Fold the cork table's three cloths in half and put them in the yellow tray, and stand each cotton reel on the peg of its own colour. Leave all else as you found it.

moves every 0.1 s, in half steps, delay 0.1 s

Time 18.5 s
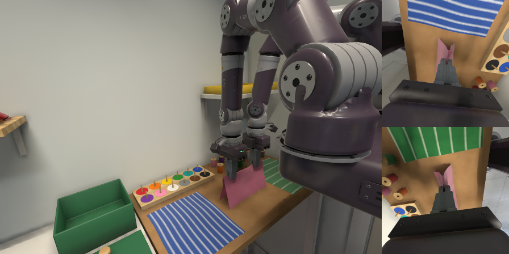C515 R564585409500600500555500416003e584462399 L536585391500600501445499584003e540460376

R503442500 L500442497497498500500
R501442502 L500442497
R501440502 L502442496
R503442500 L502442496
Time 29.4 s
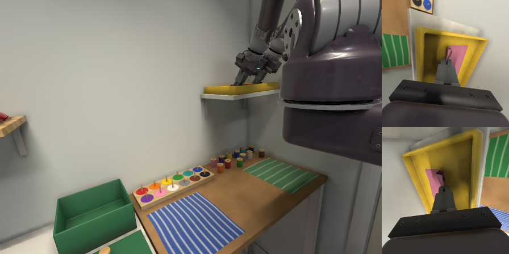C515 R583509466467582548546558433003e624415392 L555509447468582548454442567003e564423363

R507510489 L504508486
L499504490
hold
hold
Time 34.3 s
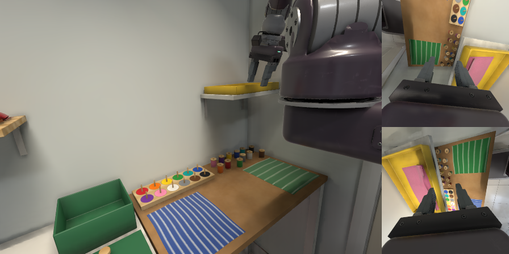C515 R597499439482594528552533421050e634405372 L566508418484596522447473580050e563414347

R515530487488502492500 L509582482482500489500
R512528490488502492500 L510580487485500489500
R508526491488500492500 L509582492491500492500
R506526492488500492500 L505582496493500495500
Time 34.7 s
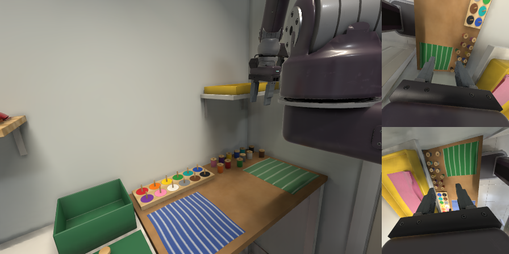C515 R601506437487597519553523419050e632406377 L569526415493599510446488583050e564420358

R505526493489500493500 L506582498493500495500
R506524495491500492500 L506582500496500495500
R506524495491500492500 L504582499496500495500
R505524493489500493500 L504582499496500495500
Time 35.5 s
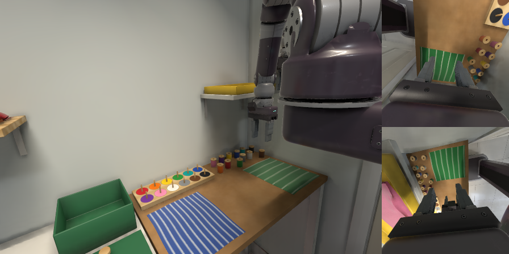C515 R603517435498600503555504417050e626409390 L571562416499600501445499583050e566443379

R502520496496500498500 L527572514500500497500
R502520496 L535566520
R500520494499500498500 L539564524
R499520496 L542564528
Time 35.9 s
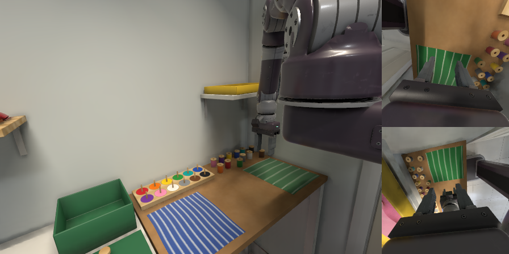C515 R603522435500600500555500416050e623411395 L578578420500600500445500583050e570458386

R499520496 L538566526
R500518497 L534566521
R500516497 L524564516
R499514498 L516560510
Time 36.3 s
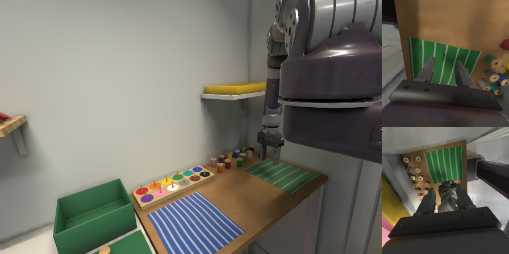C515 R603526435500600500555500416050e622412398 L585593425500600499445500583050e575474390

R497510497 L510548505
R499506496e496502511 L503534500
Re498500507 L500516500
R500500497
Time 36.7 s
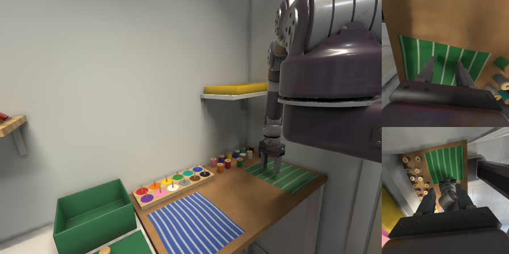C515 R603528435500600500555500416050e620413400 L587602426500600500445500583050e577485391

hold
hold
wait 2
Re505508490 L499506498
L500512497
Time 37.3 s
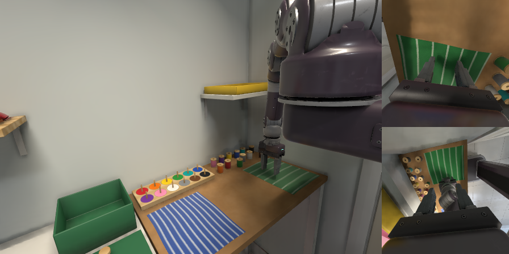C515 R603529435500600500555500416050e620413400 L587603426500600500445500584050e577485391

L500518497
L502522499
L500528497
L499526498
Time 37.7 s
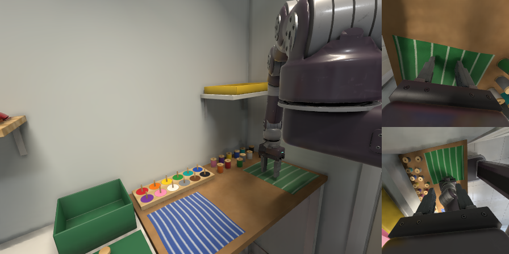C515 R603529435500600500555500416050e621414399 L587607426500600500445500584050e577490391

L500520500
R499498496 L502512499
L502506499
hold
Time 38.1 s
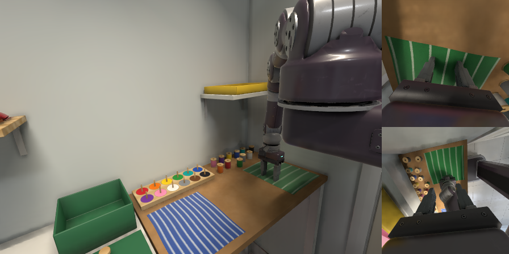C515 R603529435500600500555500416050e621414399 L587611426500600500445500584050e577494391

L502506499500500500500
hold
hold
R500512500 L496506495
R500528500 L489504491
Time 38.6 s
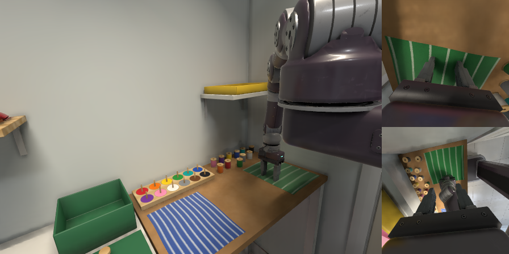C515 R603529435500600500555500416050e621414399 L587611426500600500445500584050e577494391

R500542500 L481504484
R499550498 L475504480
R497554497 L468504475
R496556498 L465504472
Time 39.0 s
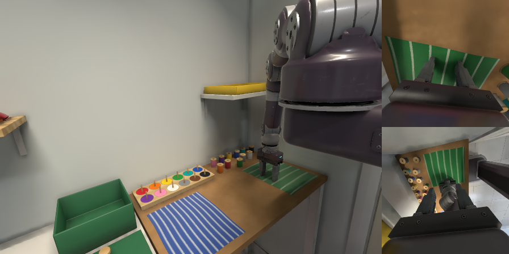C515 R604537435500600500555500416050e618419405 L584611425500600501445500584050e575493391

R497556497 L465504472
R500556497 L468504472
R500556497 L471504475
R499556498 L474504475
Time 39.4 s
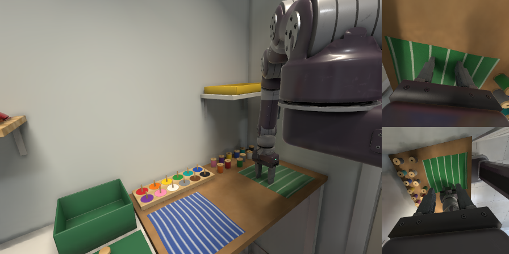C515 R603550435500600500555500416050e613427414 L578611421501600501445500584050e572490391

R499556498 L476504478
R499556498 L482504481
R499556496 L488504486
R497556497e483552536
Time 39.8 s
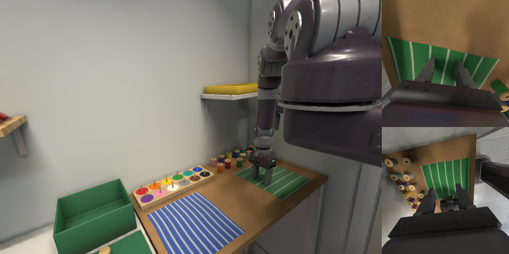C515 R603562436500600500555500416050e610437422 L574611418500600501445500583050e569489391

R499556498 L495504491
R499556498
R500556497
R500556497
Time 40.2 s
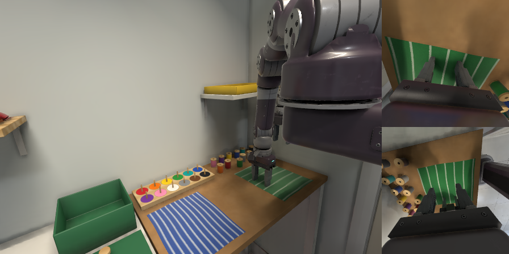C515 R603575436500600500555500416050e606448429 L574611418500600501445500583050e569489391

R500556497
R497556497
R499556498
R499554498
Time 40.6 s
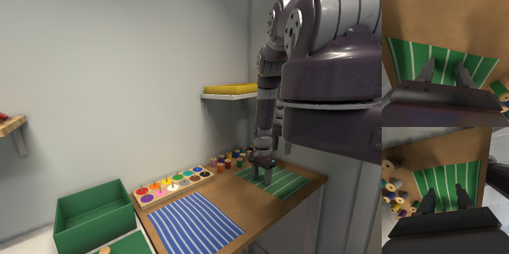C515 R603588436500600500555500416050e604461433 L574611418500600501445500583050e569489391

R500550497
R500544497
R499534498
R499524498
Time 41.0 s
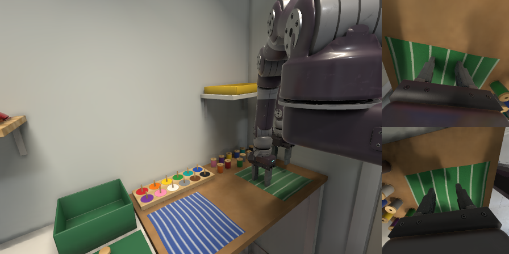C515 R603599436500600500555500416050e603472435 L574611418500600501445500583050e569489391

R497512497
hold
hold
hold
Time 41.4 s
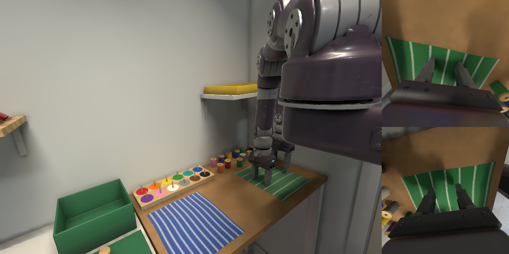C515 R603603436500600500555500416050e603476435 L574611418500600501445500583050e569489391

R500504497
R500512497
R499520498
R497524497
R499526496
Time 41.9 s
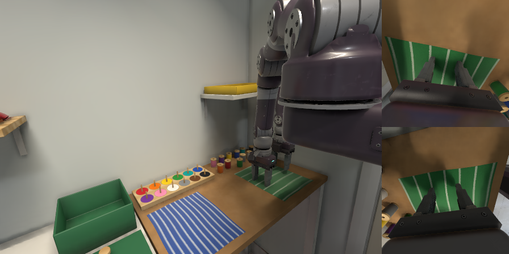C515 R603605436500600500555500416050e603478436 L574611418500600501445500583050e569489391

R499524496
R500518497
R499512498
hold
